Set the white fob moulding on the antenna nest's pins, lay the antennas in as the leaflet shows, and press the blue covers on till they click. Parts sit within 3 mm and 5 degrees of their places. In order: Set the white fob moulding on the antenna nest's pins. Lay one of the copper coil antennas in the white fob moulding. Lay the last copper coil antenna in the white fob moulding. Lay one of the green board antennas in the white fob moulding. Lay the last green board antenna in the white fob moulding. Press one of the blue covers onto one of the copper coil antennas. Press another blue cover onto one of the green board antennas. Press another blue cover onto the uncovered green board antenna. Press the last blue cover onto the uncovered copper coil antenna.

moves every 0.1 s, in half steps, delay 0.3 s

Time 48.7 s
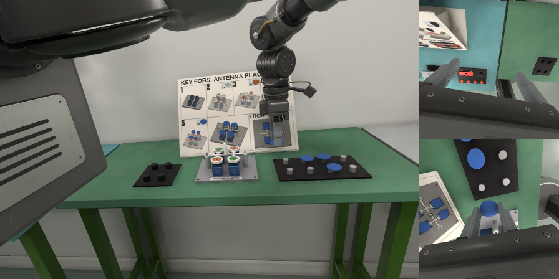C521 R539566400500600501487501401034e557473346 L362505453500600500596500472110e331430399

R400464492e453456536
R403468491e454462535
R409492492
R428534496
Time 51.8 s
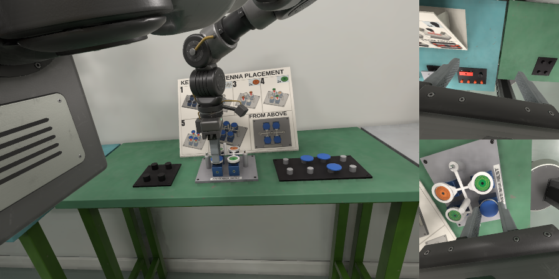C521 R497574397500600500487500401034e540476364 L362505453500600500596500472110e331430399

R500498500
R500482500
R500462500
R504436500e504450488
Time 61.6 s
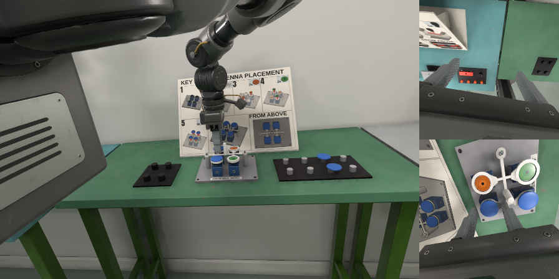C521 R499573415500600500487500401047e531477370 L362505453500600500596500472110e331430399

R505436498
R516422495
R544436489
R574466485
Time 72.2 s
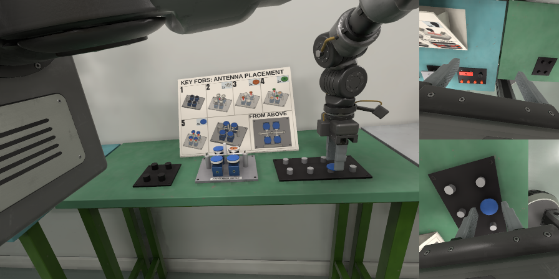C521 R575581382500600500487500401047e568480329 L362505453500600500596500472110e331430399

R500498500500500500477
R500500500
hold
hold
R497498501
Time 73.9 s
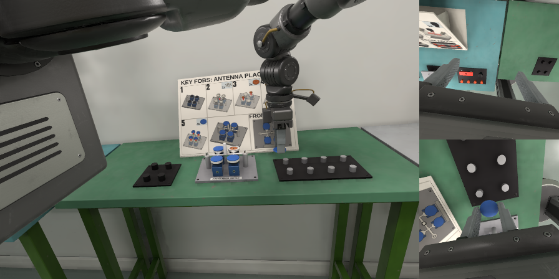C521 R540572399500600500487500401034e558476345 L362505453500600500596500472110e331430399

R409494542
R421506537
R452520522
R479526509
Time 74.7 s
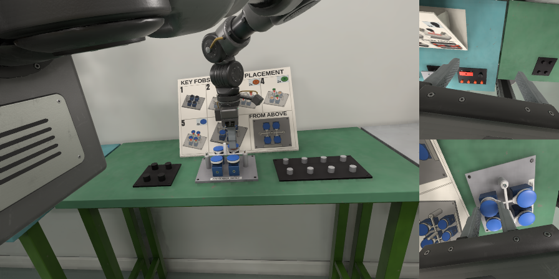C521 R511572413500600500487500401034e539478365 L362505454500600500596500472110e331430399

R500504500
R500506500
R500508500
R500510500
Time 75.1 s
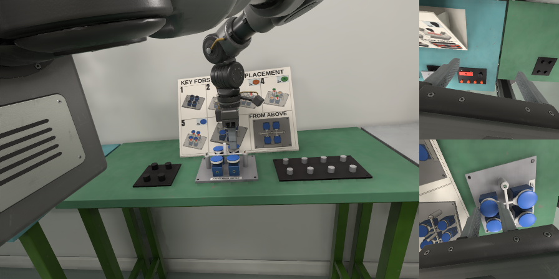C521 R511572413500600500487500401034e539478365 L362505453500600500596500472110e331430399

R501510498
R500510500
R500512500
R500510500
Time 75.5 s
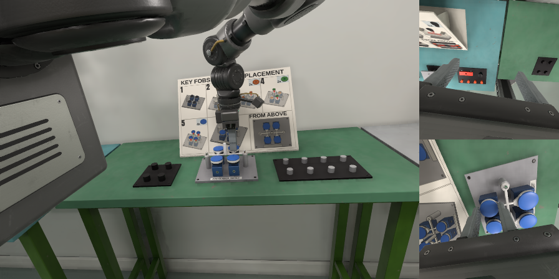C521 R511574413500600500487500401034e539479365 L362504453500600500596500472110e331430399

R500506500
R500500500
hold
hold
hold
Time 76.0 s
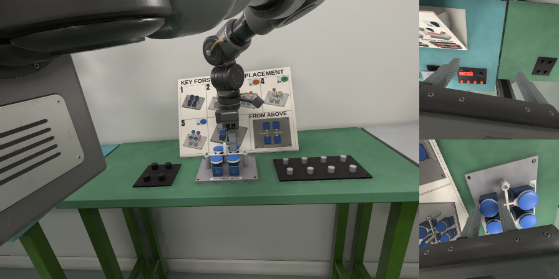C521 R511574413500600500487500401034e539479365 L362505453500600500596500472110e331430399

R500500500500500500519
hold
hold
hold
hold
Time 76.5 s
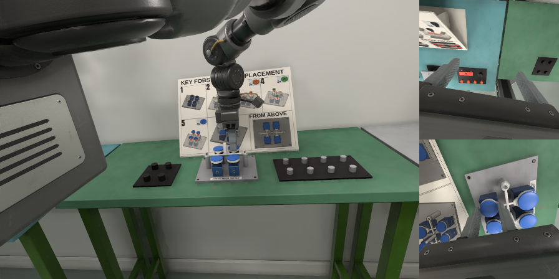C521 R511574413500600500487500401033e539479365 L362505453500600500596500472110e331430399

hold
R501490498e501484498
R501476498e498478499
R503456495
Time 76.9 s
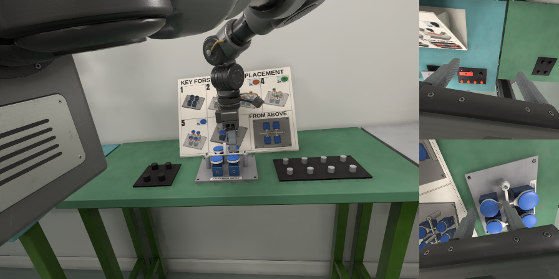C521 R511574413500600500487500401052e539479365 L362505453500600500596500472110e331430399

R506440485
R512430473
R522428459e530434461
R529432450e534432453
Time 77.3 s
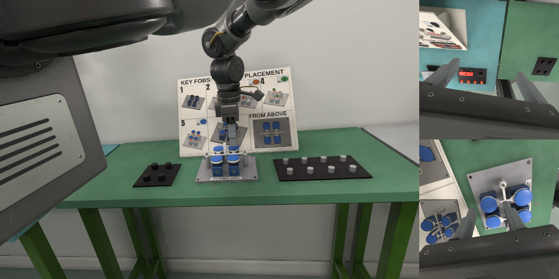C521 R511567412500600500487500401052e539475364 L362505454500600500596500472110e331430399

R531440442
R526452446
R523462458e522460459
R515476472e511464472
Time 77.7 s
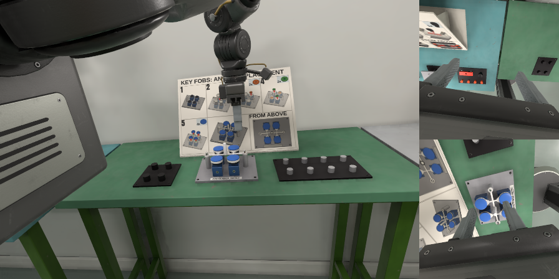C521 R516552403500600501487501401052e546463356 L362505453500600500596500472110e331430399

R507488488e502480488
hold
hold
hold
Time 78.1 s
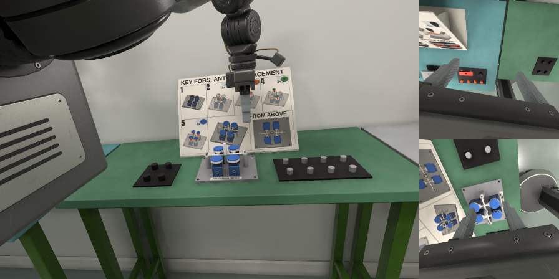C521 R520545395500600500487500401052e551455347 L362505453500600500596500472110e331430399

hold
hold
hold
R500500500
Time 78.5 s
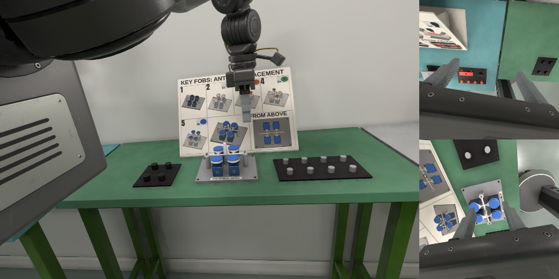C521 R520545395500600500487500401052e551454347 L362505454500600500596500472110e331430399

hold
hold
hold
hold
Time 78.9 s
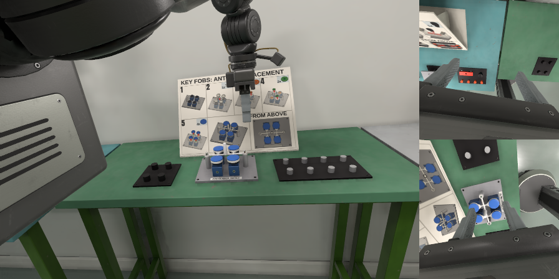C521 R520545395500600500487500401052e551454347 L362505453500600500596500472110e331430399

hold
hold
hold
hold
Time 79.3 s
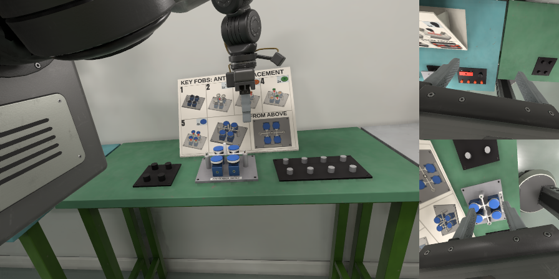C521 R520545395500600500487500401052e551455347 L362505453500600500596500472110e331430399

done
